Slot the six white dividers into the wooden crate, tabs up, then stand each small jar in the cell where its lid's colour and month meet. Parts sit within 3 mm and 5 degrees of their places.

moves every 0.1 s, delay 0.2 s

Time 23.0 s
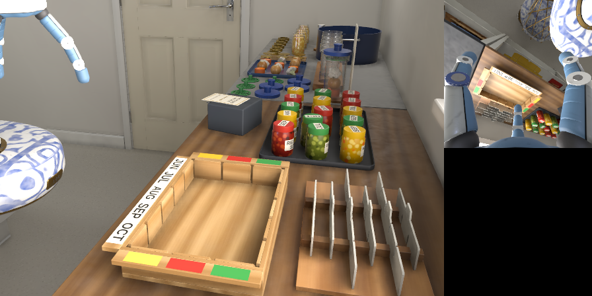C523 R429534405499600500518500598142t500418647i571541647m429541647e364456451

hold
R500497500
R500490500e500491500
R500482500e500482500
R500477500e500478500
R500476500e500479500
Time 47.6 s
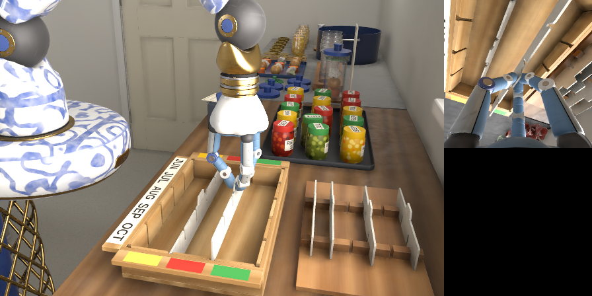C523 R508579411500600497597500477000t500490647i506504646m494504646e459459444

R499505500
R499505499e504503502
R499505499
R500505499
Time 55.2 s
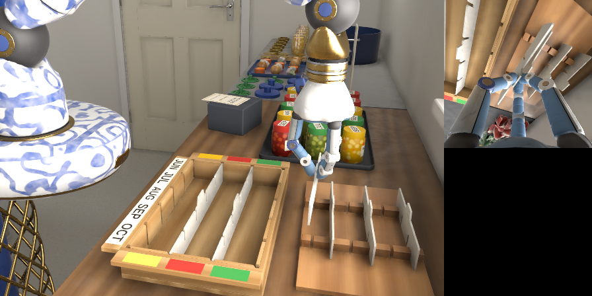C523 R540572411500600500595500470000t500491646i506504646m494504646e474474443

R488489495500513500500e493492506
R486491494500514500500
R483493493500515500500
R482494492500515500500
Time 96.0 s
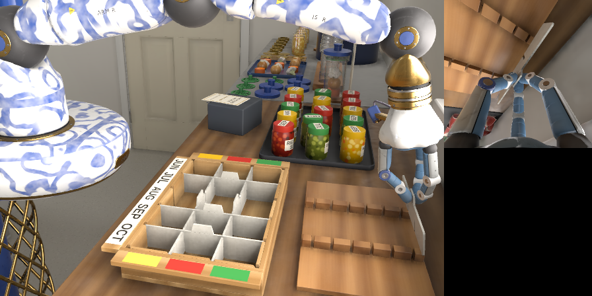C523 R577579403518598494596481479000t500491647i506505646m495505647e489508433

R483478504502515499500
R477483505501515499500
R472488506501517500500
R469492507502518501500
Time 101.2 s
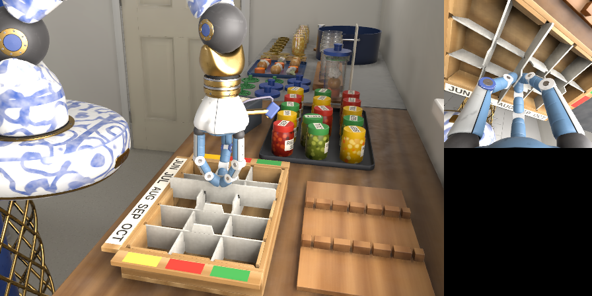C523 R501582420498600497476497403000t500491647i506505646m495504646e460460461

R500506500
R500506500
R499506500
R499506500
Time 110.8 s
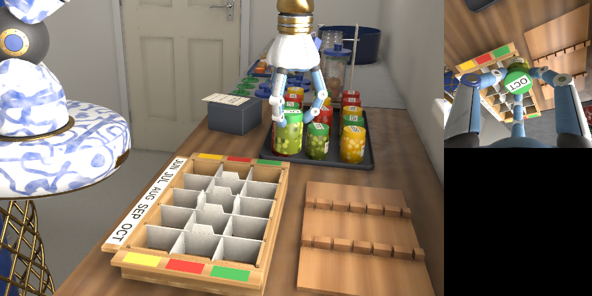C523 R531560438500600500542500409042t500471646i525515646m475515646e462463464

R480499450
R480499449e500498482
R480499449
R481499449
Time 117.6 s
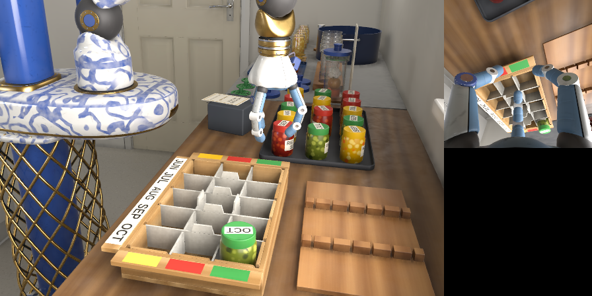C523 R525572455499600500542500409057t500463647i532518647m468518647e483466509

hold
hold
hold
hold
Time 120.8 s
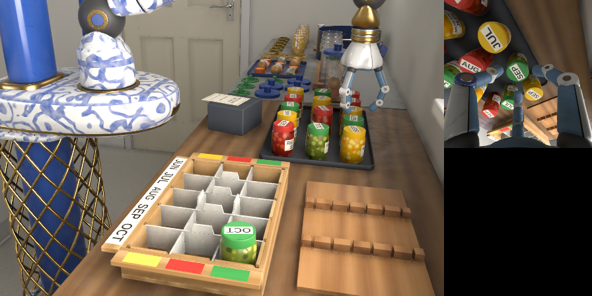C523 R581574501500600500523500403057t500463647i532518647m468518647e506495528

R499515500
R499517500
R499516500
R500513500
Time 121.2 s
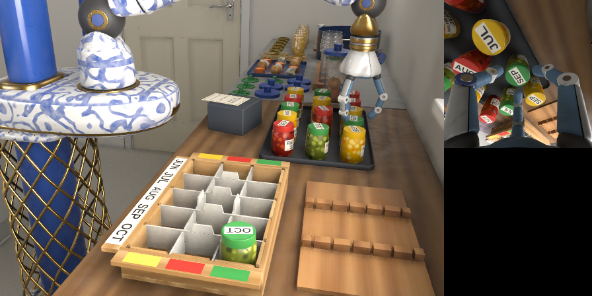C523 R581580501500600500523500403057t500463647i532518647m468518647e506496528

R500507500
hold
hold
hold
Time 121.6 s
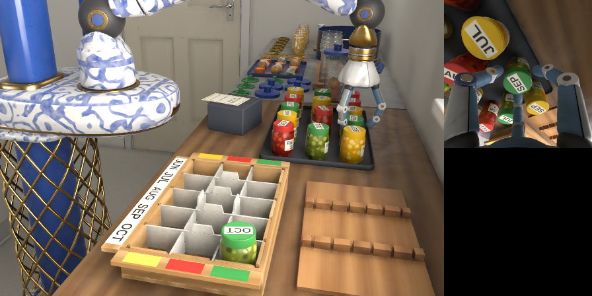C523 R580584501500600500523500403057t500463647i532518647m468518647e507498528

hold
Rt500505500i496498500m505497500
hold
Rt500505500i496498500m505497500
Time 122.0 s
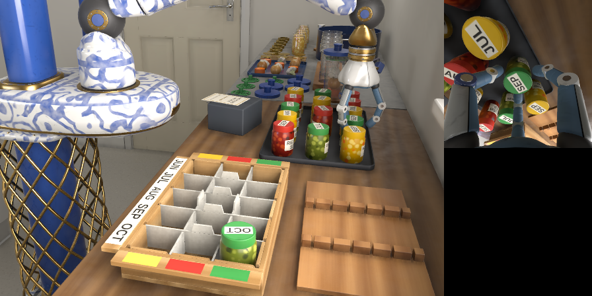C523 R580584501500600500523500403057t500463647i532518647m469518647e507498528

Rt500505500i496498500m505497500
Rt500505500i496498500m505497500
Rt500500499i496498500m500500499
Rt500505498i495497498m506496497
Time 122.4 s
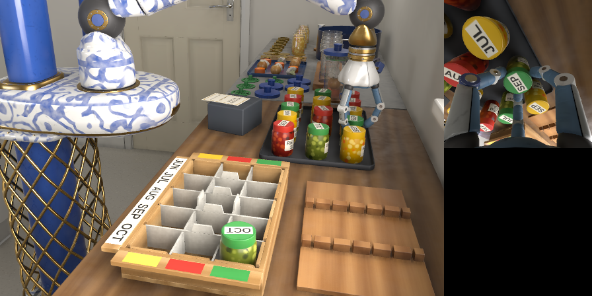C523 R580584501500600500523500403046t500469647i527516647m474515647e507498528

Rt500511496i487493495m514492494
Rt500518494i481489491m521488491
Ri480488491m522487490
R500494500t500517494
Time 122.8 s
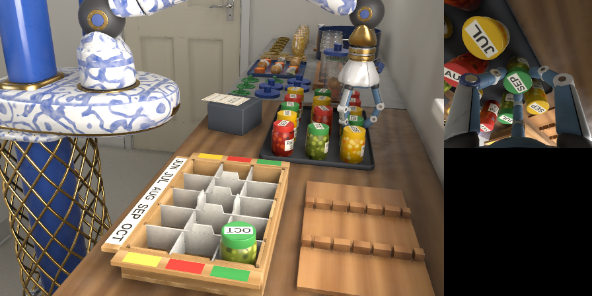C523 R580584501500600500523500403043t500470646i525515646m475515646e507498528

R500484500
R500471500
R499460499e495487503
R496457494e494485500
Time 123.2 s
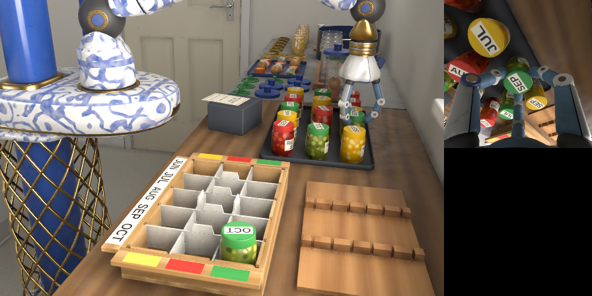C523 R580580501500600500523500403042t500471646i525515646m475515646e507497528

R492464488e492483495
R485473476500501501500
R478483466
R474490460499501500500
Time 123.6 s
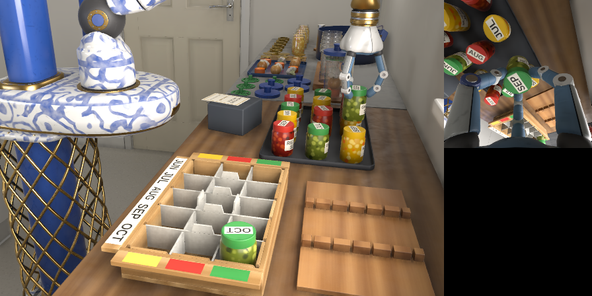C523 R578563497500600500523500403042t500471646i525514646m475515646e504490528

R472496457499501500500
R471498456500501500500
R472499456i480489491m520486491
R472499456500502501500
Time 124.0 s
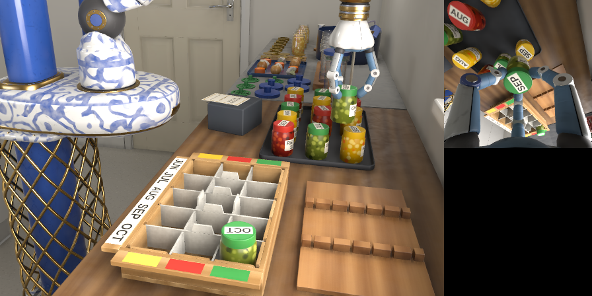C523 R566560479500600500521500402042t500471646i525514646m475515646e499482522

R471499456
R471499456499501500500
R471499456499501500500
R471499456
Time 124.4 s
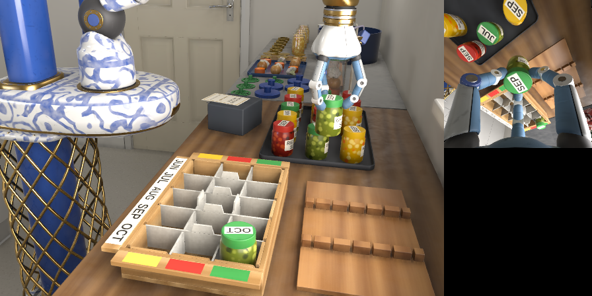C523 R554560460499600500519500402042t500471646i525515646m475515647e495478513

R472499456500501500500
R472499455500502500500e495505477
R471499456
R472500456499501500500
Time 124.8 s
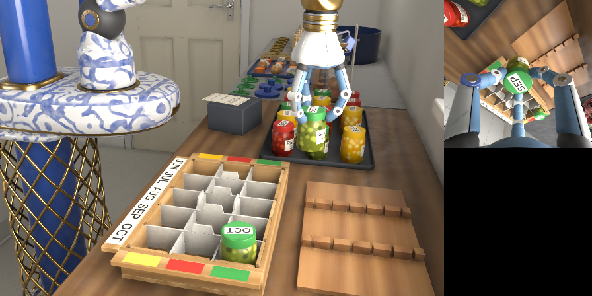C523 R541560440499600500518500402042t500471646i525515646m475515647e491477503

R471499456499502500500
R471499455
R472499456
R472499456500501500500
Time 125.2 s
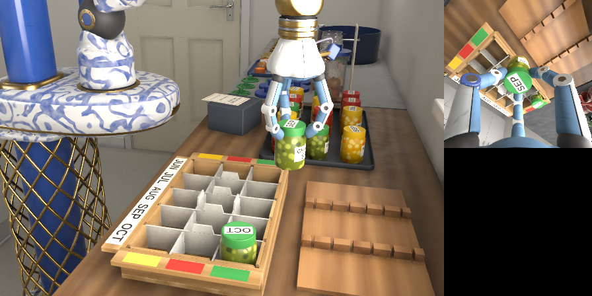C523 R528560421499600500515500401042t500471646i525515646m475514647e488480492

R471500456
R474504460499501500500
R480507468499501500500
R487511480
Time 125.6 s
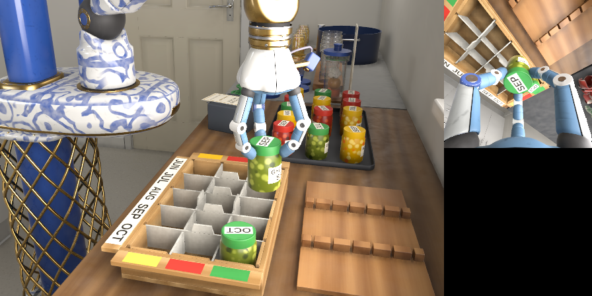C523 R515560402499600500514500401042t500471646i525515646m475514647e482488477

R494515491499501500500
R499513498
hold
R500500500500500500500
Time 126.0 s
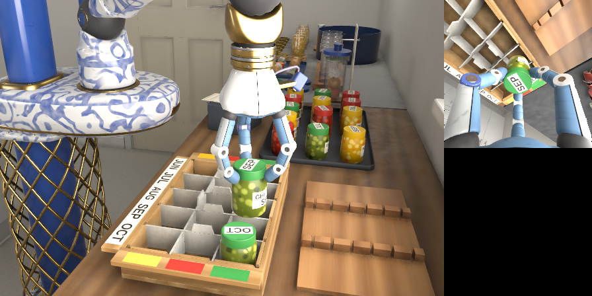C523 R510566394499600500513500401042t500471646i525515646m475514647e479495469

hold
hold
R498508501
R497517501500500501500
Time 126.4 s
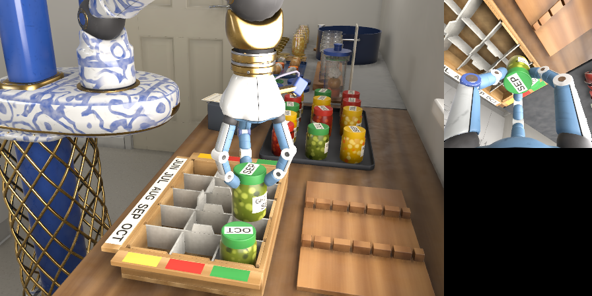C523 R510567394499600500512500401042t500471646i525515646m475514647e479495469

R498521501
R500523500
R500523500
R500520500
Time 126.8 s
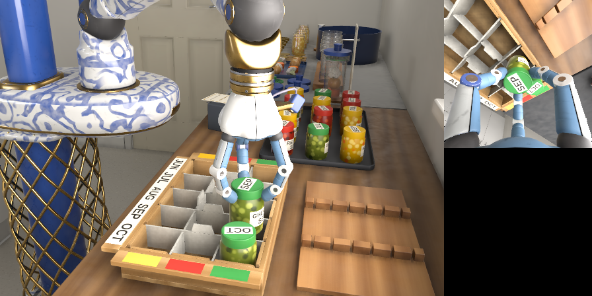C523 R510574394498600500513500401042t500471646i525515646m475514647e480497469

R499514501
R500508500500500500500i481488491m520486490
R500503500
hold
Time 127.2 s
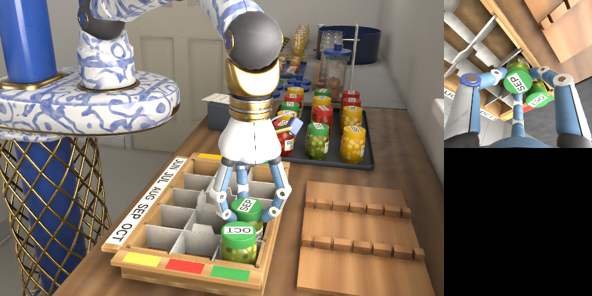C523 R510582394498600500513500401042t500471646i525515646m475514647e481500468

hold
hold
hold
Rt500509497i490494496m511493496
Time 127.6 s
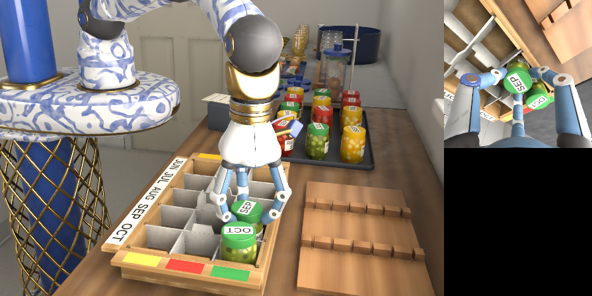C523 R510583394498600500513500401042t500471646i525515646m475514647e481501468

Rt500499500i499500500m501500500
Ri501500500m499500500
Rt500499500i501501500m499501500
Rt500499500i502501500m499501500
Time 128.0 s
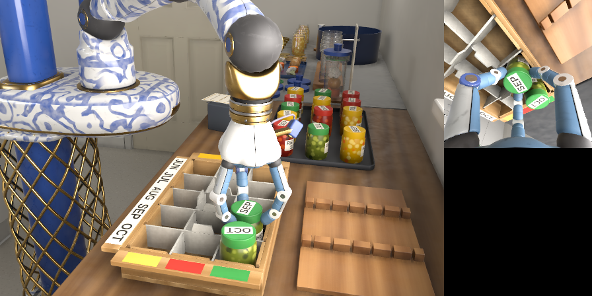C523 R510583394498600500513500401045t500469647i526515647m474515647e481501468

Rt500498500i502501500m498501500
Rt500494500i505502500m495503500
Rt500495500i504502500m496502499
Rt500497500
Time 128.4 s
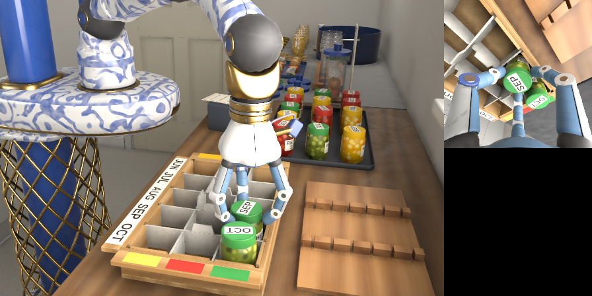C523 R510583394498600500513500401050t500467647i528516647m472516647e481501468

hold
R500495500
R500485500
R501479506500498500500
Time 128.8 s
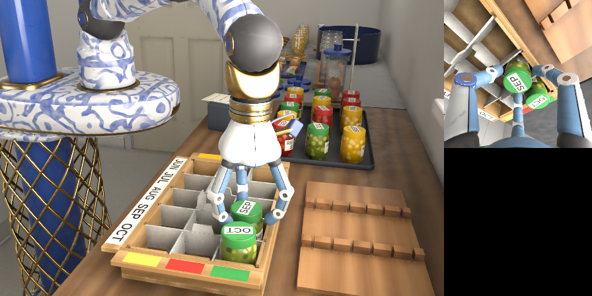C523 R510583394498600500513500401057t500463647i532518647m469518646e481501468

R504480515500494500500e506481515
R508485528500490500500e510474524
R511490540501486500500e510468533
R512494548501483501500
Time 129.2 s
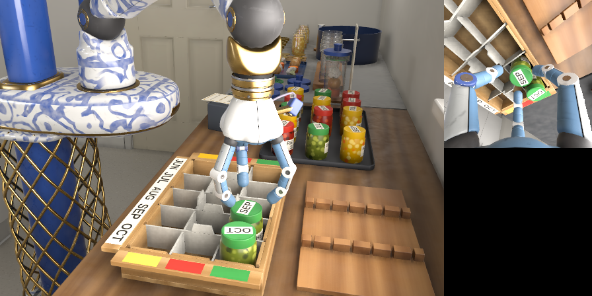C523 R511575399498600500519500402057t500463647i532518647m468518646e481495471

R513498551500482501500
R514500552500482500500
R514500551501482500500
R514499551501482501500
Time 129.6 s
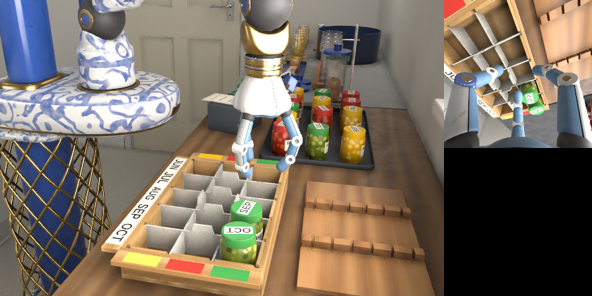C523 R517573420498600499543500410057t500463647i532518647m468518646e485481487

R514499550501482501500
R514500551501482500500
R513500550501483500500
R513500551501483500500
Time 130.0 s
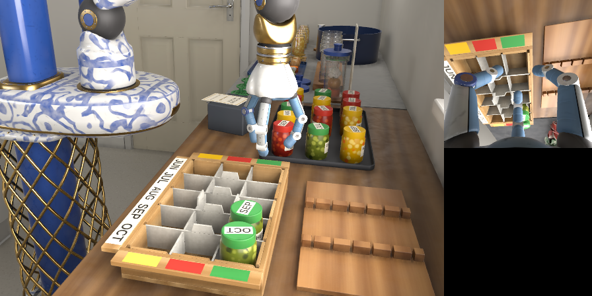C523 R523573442498600499566500425057t500463647i532518647m468518646e485471501

R514500550501482500500
R514500550501482500500
R513500550501482500500
R513500550500483500500e498494523
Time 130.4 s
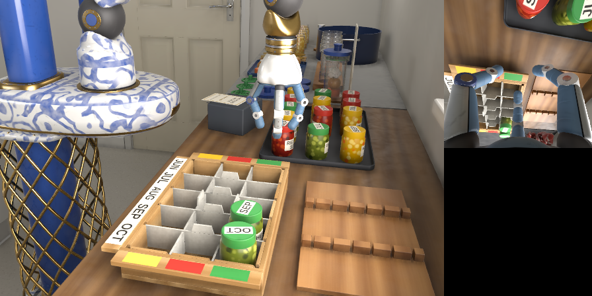C523 R529573464499600499584500446057t500463647i532518647m468518646e482465511

R513500549500483500500e499496523
R511501541501485500500
R507503528501490500500
R504503515501495500500
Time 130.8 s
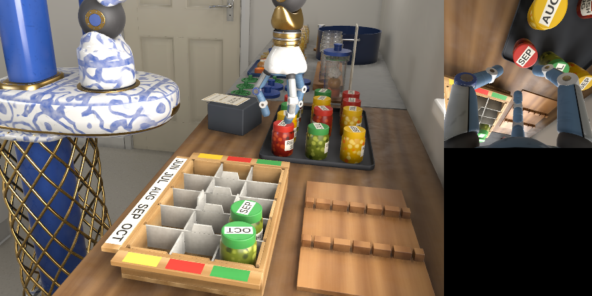C523 R535573486499600499595500470057t500463647i532518647m468518646e481462521

R502502506
R501500501
R500500500500500500500
hold
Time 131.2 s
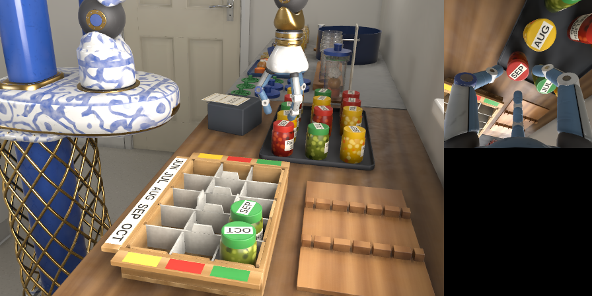C523 R537574492499600500597501476057t500463647i532518647m468518646e481462524

R500505499
R500514499
R500520499
R499521500
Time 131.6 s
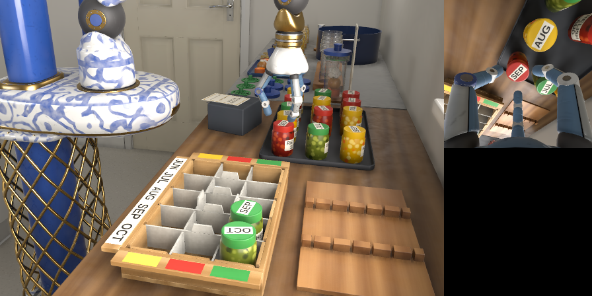C523 R537576492499600500597501476057t500463647i532518647m468518646e482462524

R500516500
R500507500
hold
hold
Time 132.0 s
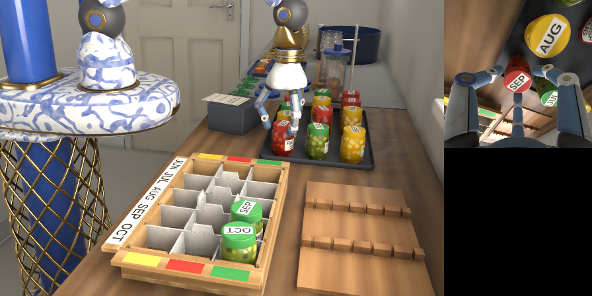C523 R537584491499600500597501476057t500463647i532518647m468518646e486466523

hold
Rt500503500i497499500m502499500
Rt500506500i495498500m504498500
hold
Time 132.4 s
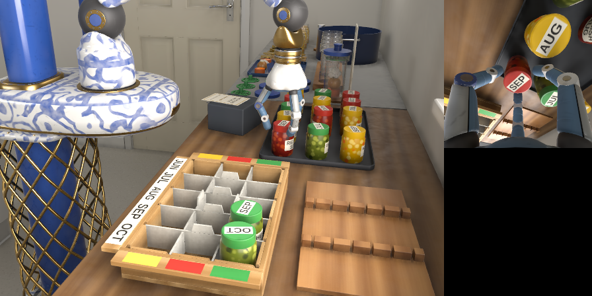C523 R537584492499600500597501476057t500463647i532518647m468518646e486466523

Rt500506500i496497500m504498500
Rt500506500i496497500m504498500
Rt500501500i496497500m504498500
Rt500502499i498499499m501499500
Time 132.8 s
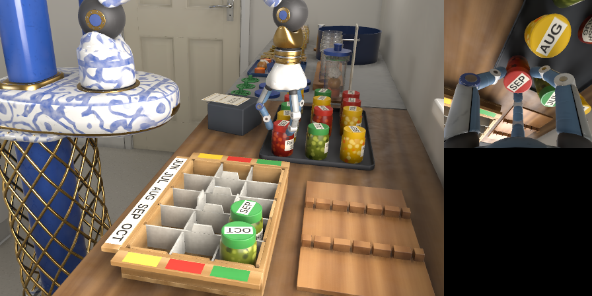C523 R537584492499600500597501476046t500469647i527516647m473516646e486466523

Rt500509497i491494496m508495497
Rt500516494i483490492m516491493
Rt500519493i479487490m520488491
R500498500t500517493
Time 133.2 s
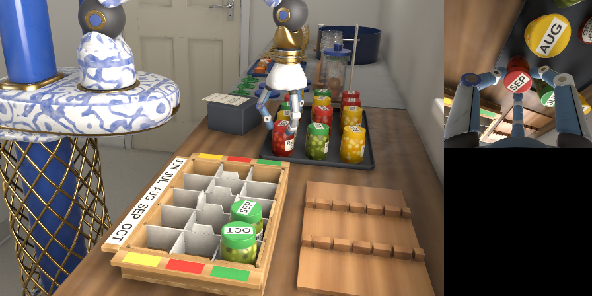C523 R537584492499600500597501476043t500471647i526515646m474515646e486466523

R500490500
R500480500
R499468499
R499459498
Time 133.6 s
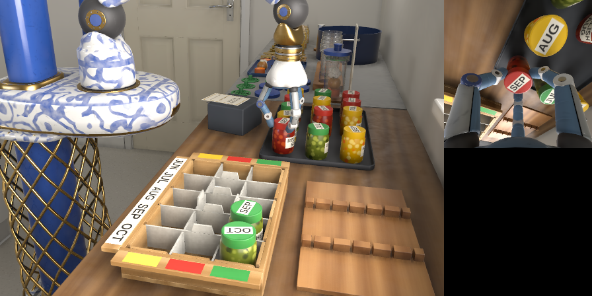C523 R537581492499600500597501476042t500472646i525515646m475515646e485465523

R496461492
R493469484
R488478471
R483485461
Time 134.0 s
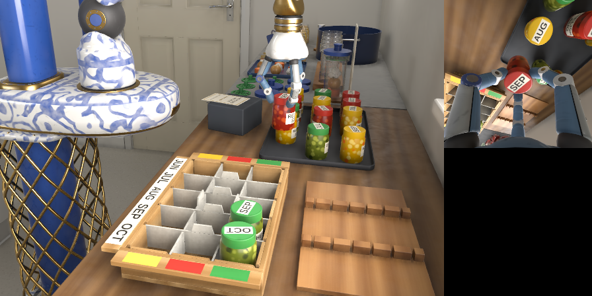C523 R536565489500600499597500476042t500472646i525515646m475515646e477459524

R480492455
R479498452
R479500452
R479499452
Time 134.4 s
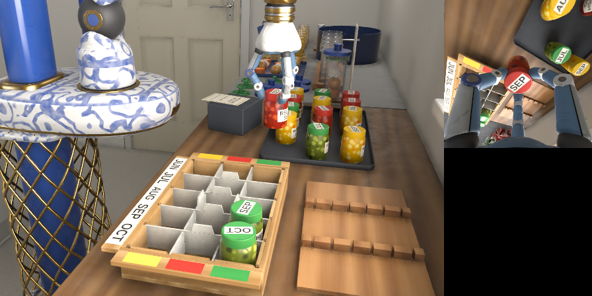C523 R528560472500600500597500476042t500472646i525515646m475515646e473456518

R479499452e503507480
R479500452
R479499452
R479499452
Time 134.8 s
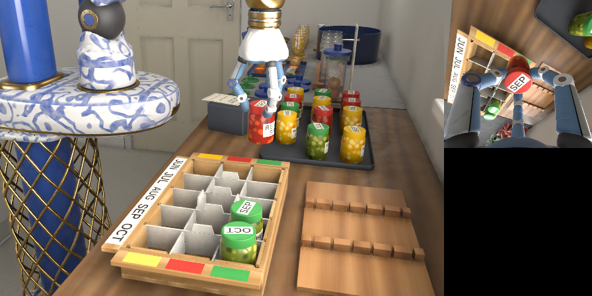C523 R518560451499600500597501476042t500472646i525515646m475515646e473459508

R479499452
R480499453
R479499452
R478500452
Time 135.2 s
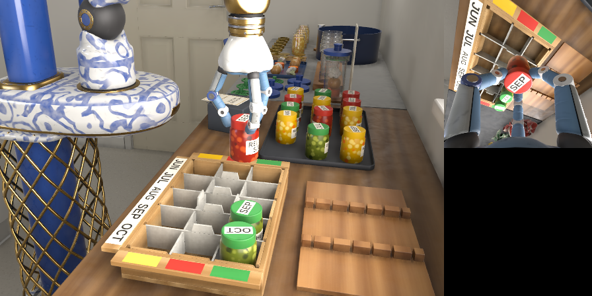C523 R509560429499600501597501476042t500472646i525515646m475515646e473464496

R479501452
R480501454
R483505462
R487509472499500500500
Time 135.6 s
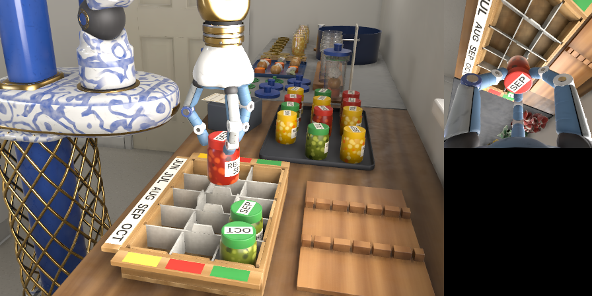C523 R500560408499600501597501476042t500472646i525515646m475515646e472472482

R493513485
R498515495
R500509499
hold
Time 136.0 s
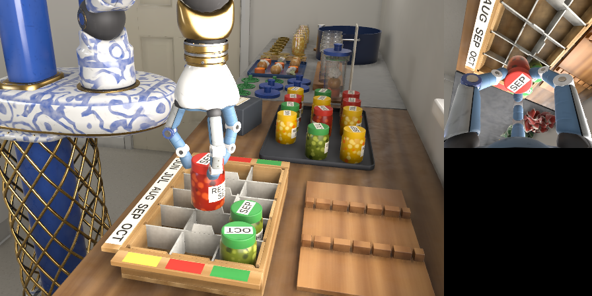C523 R495565398499600501597501476042t500472646i525515646m475515646e470480473

hold
hold
hold
hold
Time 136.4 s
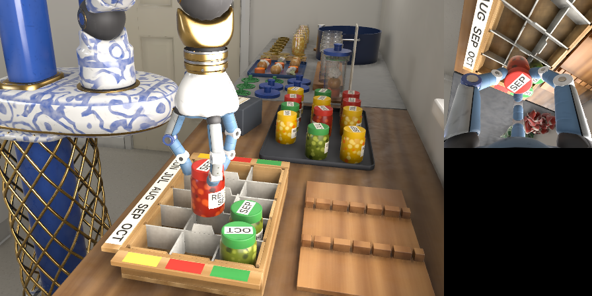C523 R495567398499600500597501476042t500472646i525515646m475515646e470481472

R500499501
hold
hold
hold
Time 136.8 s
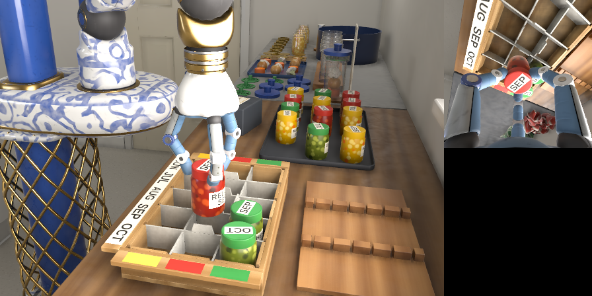C523 R495567398499600500597501476042t500472646i525515646m475515646e470480472

R500508501
R500517501499500500500
R500522500
R500523500
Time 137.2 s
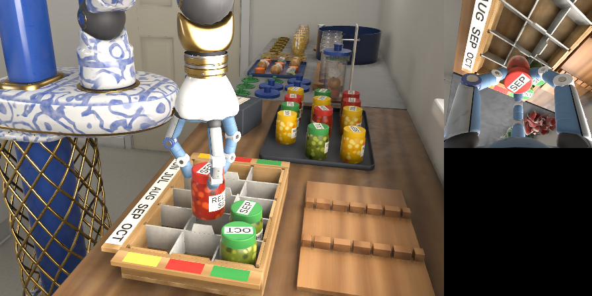C523 R495569398499600500597501476042t500472646i525515646m475515646e471481472

R500521500
R500519501
R500513500e504507499
R499508500e504505500
